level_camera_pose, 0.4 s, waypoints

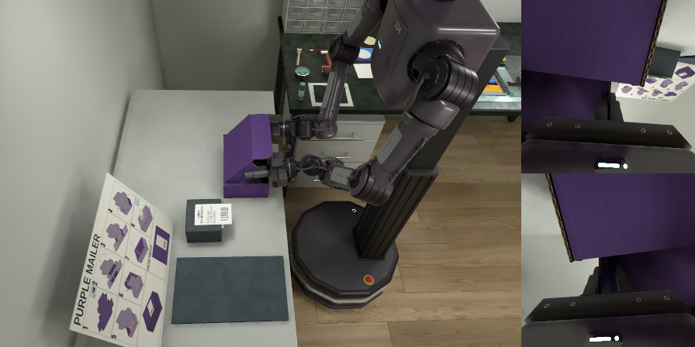R 6 1038 1003, -99 11 5, -6 -7 -100, 26. L 16 1036 802, -99 10 -13, 13 7 -99, 3. Base. Camera 1157, 4 79 61, 100 -5 0
R502759501401511505494493400026 L504759451401510487513507401003 B500500500

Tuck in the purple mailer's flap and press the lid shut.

R516756504401515495505498400026 L504759451401511488513507401000
